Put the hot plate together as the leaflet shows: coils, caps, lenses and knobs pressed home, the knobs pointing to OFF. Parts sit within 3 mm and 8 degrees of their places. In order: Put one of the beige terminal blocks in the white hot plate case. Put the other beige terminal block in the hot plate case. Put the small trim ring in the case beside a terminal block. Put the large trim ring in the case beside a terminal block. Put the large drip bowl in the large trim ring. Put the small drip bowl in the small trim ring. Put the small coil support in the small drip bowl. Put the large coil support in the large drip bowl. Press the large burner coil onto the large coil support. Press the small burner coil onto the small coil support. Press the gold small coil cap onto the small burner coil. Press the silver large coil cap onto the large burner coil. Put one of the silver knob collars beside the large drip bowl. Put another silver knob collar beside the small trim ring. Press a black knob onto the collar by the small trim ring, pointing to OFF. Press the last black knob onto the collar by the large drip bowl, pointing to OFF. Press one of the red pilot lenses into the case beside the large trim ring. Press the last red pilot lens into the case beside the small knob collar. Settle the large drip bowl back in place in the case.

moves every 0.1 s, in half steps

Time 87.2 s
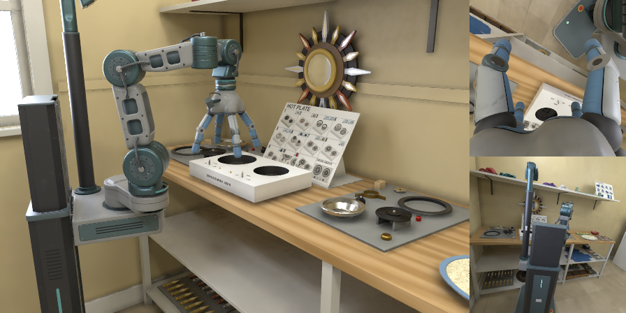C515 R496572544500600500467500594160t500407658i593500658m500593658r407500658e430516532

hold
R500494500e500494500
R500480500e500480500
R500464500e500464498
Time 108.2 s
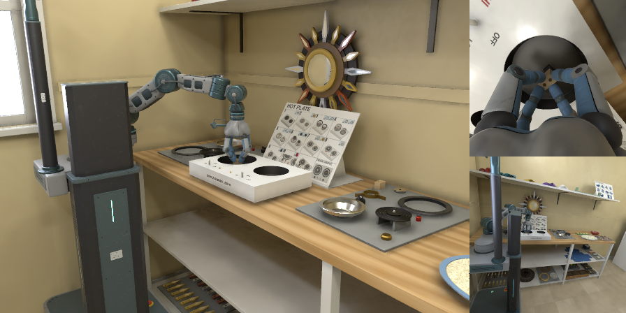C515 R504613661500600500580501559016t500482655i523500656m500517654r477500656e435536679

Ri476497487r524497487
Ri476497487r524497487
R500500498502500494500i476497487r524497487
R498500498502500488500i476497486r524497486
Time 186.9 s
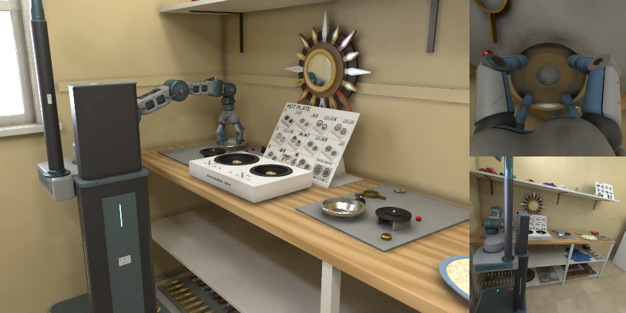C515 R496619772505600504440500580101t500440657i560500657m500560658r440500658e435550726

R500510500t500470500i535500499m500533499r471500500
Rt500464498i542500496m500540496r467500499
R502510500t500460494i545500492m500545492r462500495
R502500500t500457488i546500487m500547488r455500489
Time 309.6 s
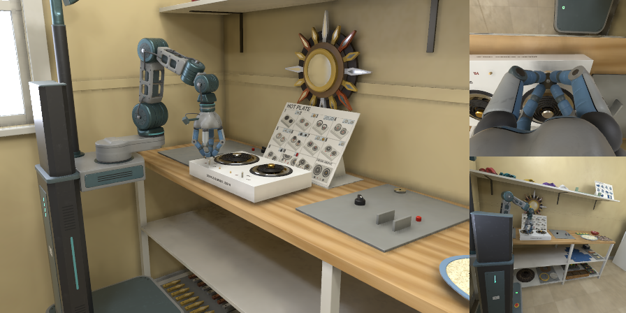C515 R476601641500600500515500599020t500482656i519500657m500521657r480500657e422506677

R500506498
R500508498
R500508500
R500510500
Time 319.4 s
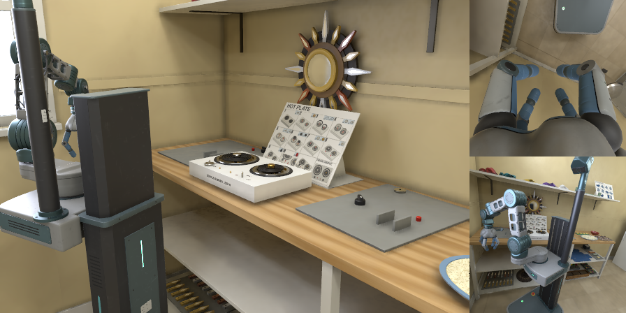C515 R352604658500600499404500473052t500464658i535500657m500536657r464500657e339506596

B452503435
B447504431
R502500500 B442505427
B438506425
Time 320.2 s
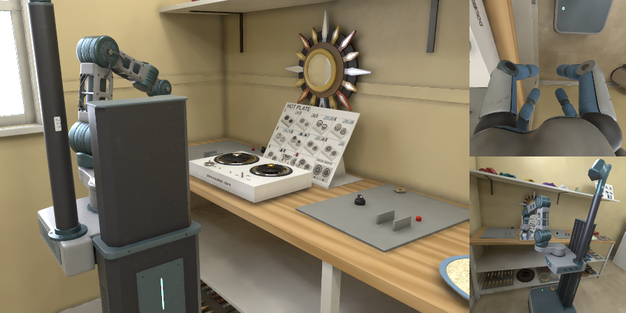C515 R439604626500600499401500516052t500464658i535500657m500536657r464500657e399506576

B428508424
B429507426
B431507430
B432506433
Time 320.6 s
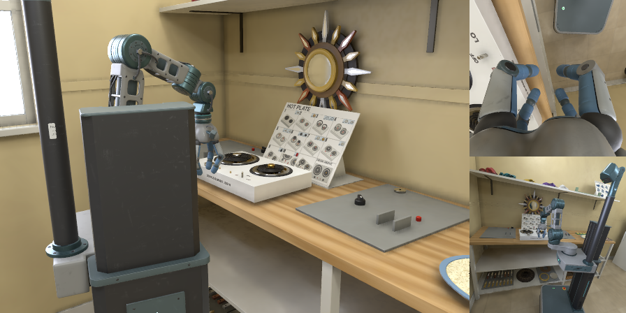C515 R475604597500600500407500536052t500464658i535500657m500536657r464500657e429506553

B435506436
B439505439
B443505443
R498500502 B447504448
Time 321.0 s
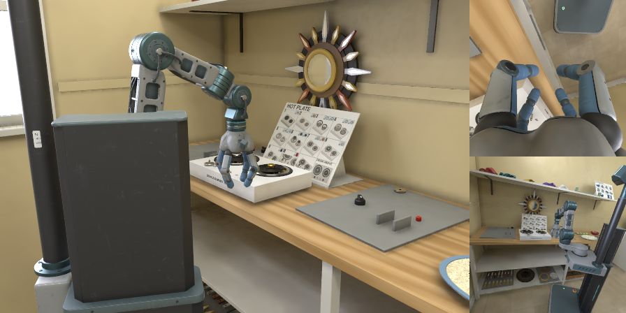C515 R506604557499600500417500556052t500464658i535500657m500536657r464500657e449506527

B453504454
B459503461
R498500502 B465503469
B472502477
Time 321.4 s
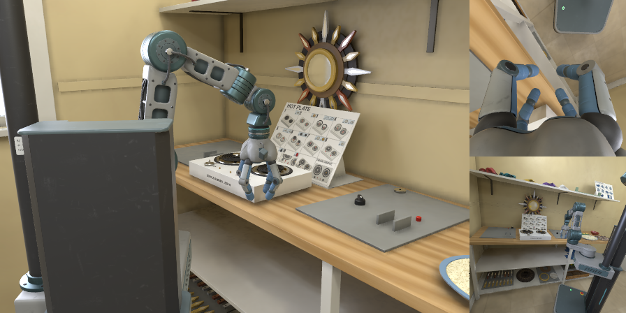C515 R520604530500600500426500567052t500464658i535500657m500536657r464500657e460506507

B479502485
R498500504 B486502493
R498500504 B493501498
hold
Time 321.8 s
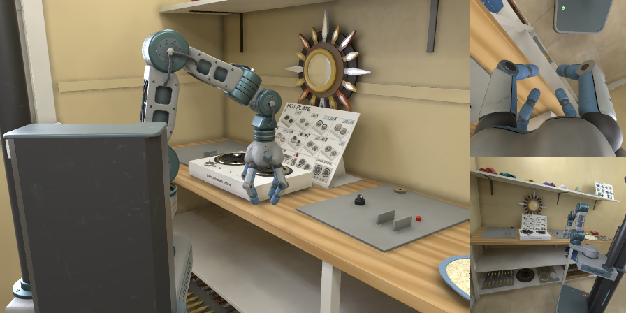C515 R521604523499600500427500569052t500464658i535500657m500536657r464500657e462506500

hold
hold
hold
B500500499
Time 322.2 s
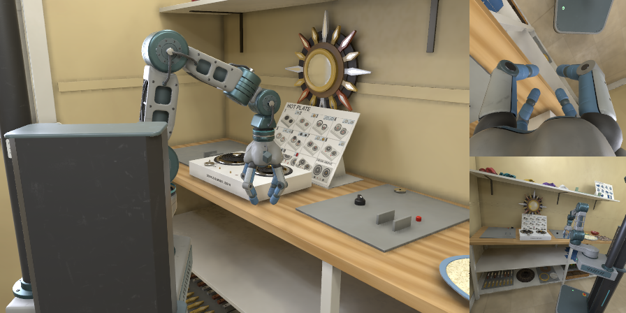C515 R521604524500600500427500568052t500464658i535500657m500536657r464500657e462506500

B503500495
B507500486
B511500472
B516499459
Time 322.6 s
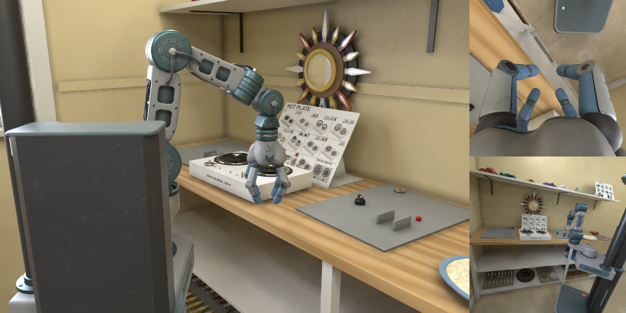C515 R525604524500600500430500571052t500464658i535500657m500536657r464500657e464506502

R502500498 B520499449
B524498440
B527498431
R502500500 B530497424
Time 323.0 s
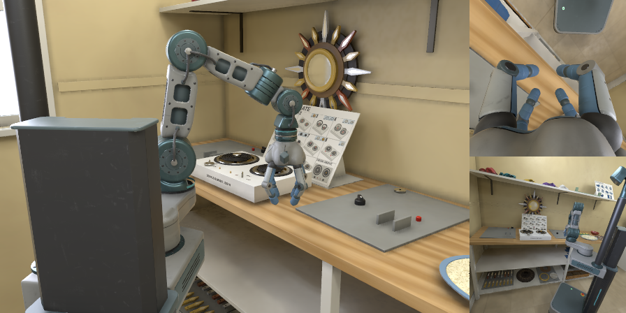C515 R538604522500600500442500582052t500464658i535500657m500536657r464500657e474506510

B533497419
B535496416
B536496414
B537495413
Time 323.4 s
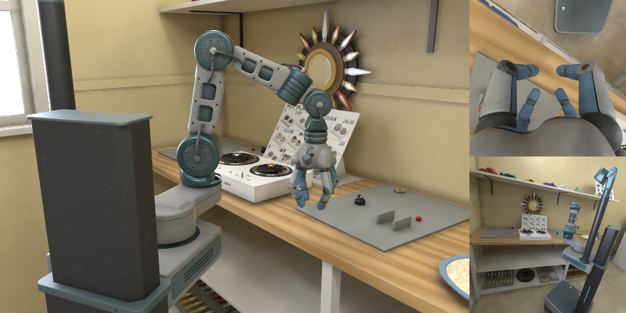C515 R557604513500600500464500593052t500464658i535500657m500536657r464500657e491506517

B537495415
B537495418
R500500498 B535496424
B534496429
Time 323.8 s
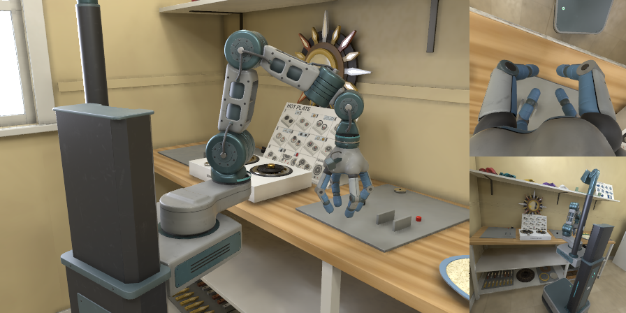C515 R573604500499600500488500599052t500464658i535500657m500536657r464500657e511506520

B531496434
B528496440
R500500500 B525497449
B522497459
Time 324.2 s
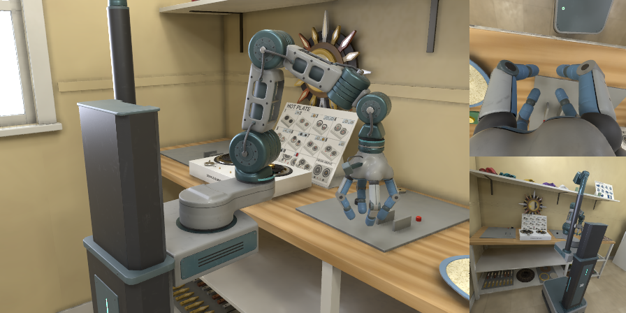C515 R583604488499600500506500600052t500464658i535500657m500536657r464500657e526506519

R500500502 B518498466
B513498474
B508498482
R498498502 B504498490
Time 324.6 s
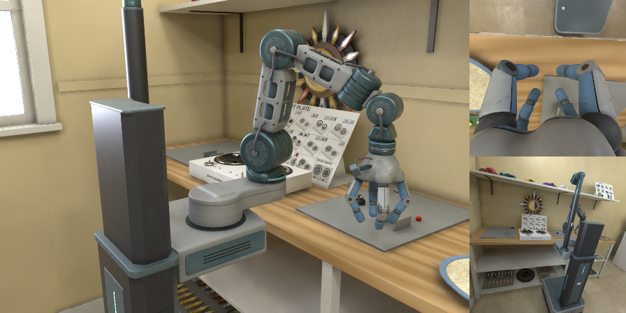C515 R587604484499600500513500599052t500464658i535500657m500536657r464500657e533506518

hold
hold
hold
hold
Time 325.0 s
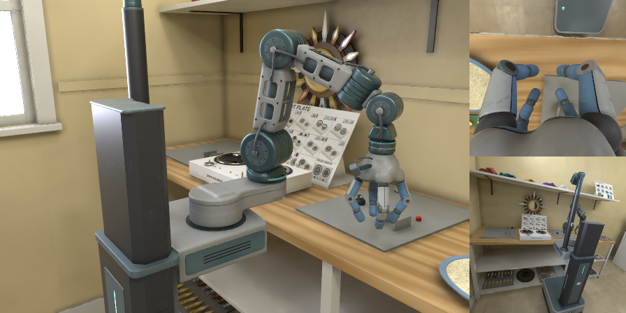C515 R587604484500600500513500599052t500464658i535500657m500536657r464500657e534506518

hold
hold
hold
hold
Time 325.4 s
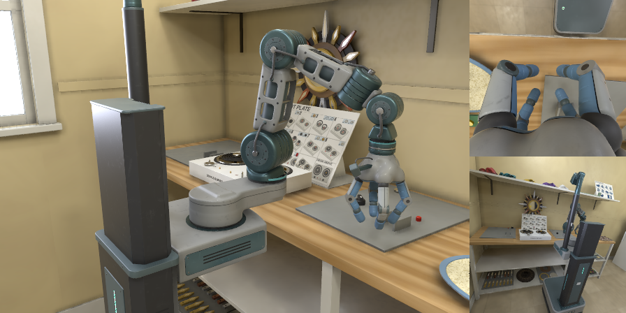C515 R587604484500600500514500599052t500464658i535500657m500536657r464500657e534506518

R508500518 B500500500
R521502542502500498500
R539504575
R551504599502500496500
